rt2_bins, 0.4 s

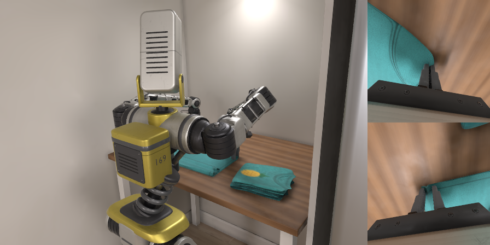R 497 3 814, 0 0 -100, -100 0 0, 18. L 580 316 815, 0 0 -100, 100 0 0, 3. Base. Camera -624 -694 1424, 70 64 -31, 66 -75 -6

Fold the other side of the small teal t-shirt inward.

0 125 127 128 128 127 128 226 128 128 128 128 128 128 255 128 128 128
